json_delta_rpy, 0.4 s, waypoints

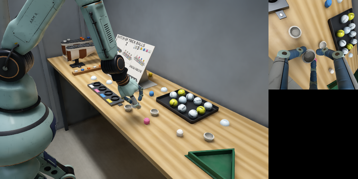R 455 -40 89, 48 15 -86, 70 -66 27, 36, tips 0 -30 146, 15 9 143, -25 16 146. Base. Camera 147 -823 585, 31 83 -46, 94 -35 0

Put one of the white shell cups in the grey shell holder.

{"arm": {"position": {"x": -69.3, "y": 149.0, "z": -0.9}, "rotation": {"roll": 0.7, "pitch": 0.2, "yaw": 20.1}, "grip": 0.15, "thumb": {"thumb_x": 0.0, "thumb_y": 8.7, "thumb_z": -2.6}, "index": {"index_x": -0.1, "index_y": -0.1, "index_z": 0.0}, "middle": {"middle_x": 8.3, "middle_y": -10.8, "middle_z": -4.1}}, "base": {"forward": 0.0, "left": 0.2, "turn_left": 0.0}}
